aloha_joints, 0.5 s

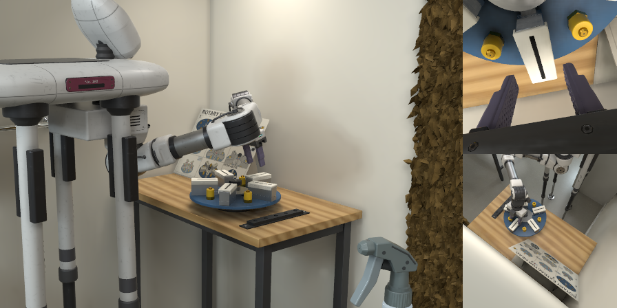R joints 66 108 -79 112 -84 83 55, 740 -55 147, 30 -3 -95, 9 100 0, 52. Torso joints 591. Base. Camera -824 -1472 595, 70 69 -20, 70 -71 1
[1.150, 1.884, -1.379, 1.960, -1.459, 1.440, 0.955, 0.47, 0.591, 0.000, 0.000, 0.000]

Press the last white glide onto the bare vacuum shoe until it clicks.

[1.203, 2.009, -1.184, 1.915, -1.046, 1.739, 0.941, 0.47, 0.591, 0.000, 0.000, 0.000]
